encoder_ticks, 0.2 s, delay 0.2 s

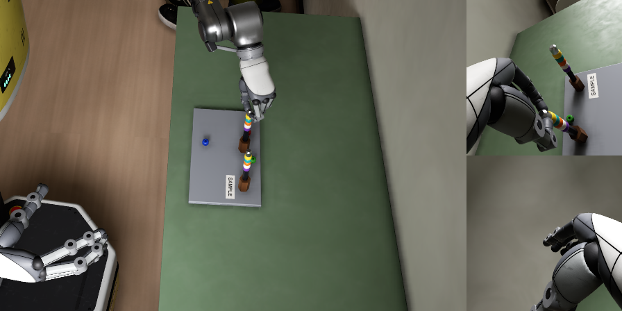R joints -8 37 65 130 -80 68 -107, 362 -418 558, 54 84 7, 84 -54 -4, 104, tips 9 -10 133, 25 112 135, 7 113 135, -11 113 131. L joints 50 57 -65 111 64 -45 8, 618 165 151, 0 0 -100, -55 83 0, 1, tips 18 -39 123, 19 -63 124, 7 -49 67, -11 -47 60. Torso joints 828. Base. Camera 586 -930 1444, 0 60 -80, 99 11 9
1952,2465,2793,3524,1135,2820,831,104,9,-10,133,25,112,135,7,113,135,-11,113,131,2616,2700,1308,3308,2782,1532,2137,1,18,-39,123,19,-63,124,7,-49,67,-11,-47,60,828,0,0,2048

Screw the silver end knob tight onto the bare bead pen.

1952,2466,2793,3524,1135,2820,832,104,9,-10,133,25,112,135,7,113,135,-11,113,131,2666,2699,1287,3259,2979,1539,1876,0,22,-69,107,25,-36,106,7,-49,67,-11,-47,59,828,0,0,2048
